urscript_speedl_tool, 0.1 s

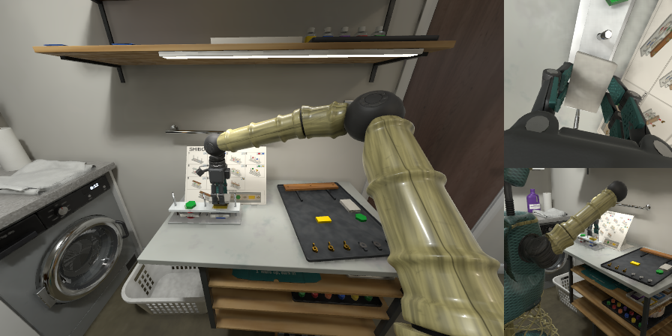R -139 421 609, -1 100 0, 3 0 100, 56. Base. Camera 539, 0 43 91, 100 0 0

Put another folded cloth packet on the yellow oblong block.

speedl(in_tool([-0.004, 0.002, 0.054, 0.00, -0.04, 0.00]), a=5)
rq_move(139)
set_base([0.000, 0.000, 0.00])
